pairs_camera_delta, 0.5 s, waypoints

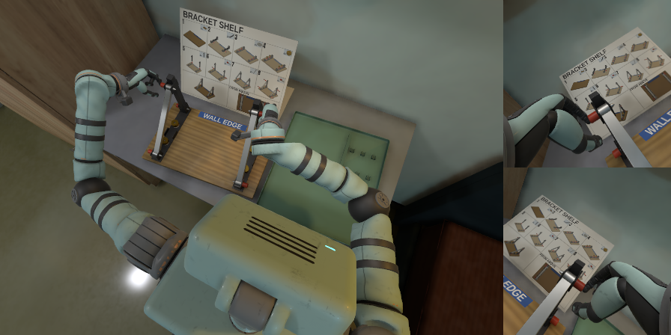R 39 -143 760, -9 6 99, 31 -95 8, 12, tips 13 22 104, 12 56 105, 6 36 62. L -308 -258 829, 40 23 89, -34 94 -9, 14, tips 12 -21 105, 12 -59 105, 5 -36 62. Base. Camera 833, -5 -38 -92

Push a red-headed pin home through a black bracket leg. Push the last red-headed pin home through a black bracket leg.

R: position x=+37 y=-6 z=-39 rotation rx=-0.1 ry=-0.1 rz=+0.1 grip=+1 thumb thumb_x=+0 thumb_y=-1 thumb_z=+0 index index_x=+1 index_y=+1 index_z=+1 middle middle_x=+0 middle_y=+0 middle_z=+0 | L: position x=-36 y=-30 z=-25 rotation rx=-0.1 ry=+0.1 rz=+0.1 grip=-3 thumb thumb_x=+0 thumb_y=+0 thumb_z=+0 index index_x=+2 index_y=+4 index_z=+0 middle middle_x=+0 middle_y=+0 middle_z=+0 | base forward=+0 left=+0 turn_left=+0.0
